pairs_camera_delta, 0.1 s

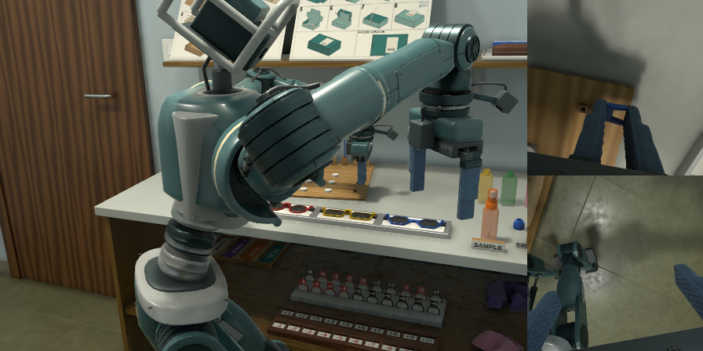R 254 29 767, 5 95 31, 27 29 -92, 110. L 286 11 1548, 6 94 33, -29 33 -90, 18. Base. Camera 1365, -5 -95 -31

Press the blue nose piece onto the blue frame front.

R: position x=+0 y=+0 z=+0 | L: position x=+22 y=+14 z=-48 rotation rx=-0.4 ry=+1.4 rz=+0.7 grip=-7 | base forward=+0 left=+0 turn_left=+0.0
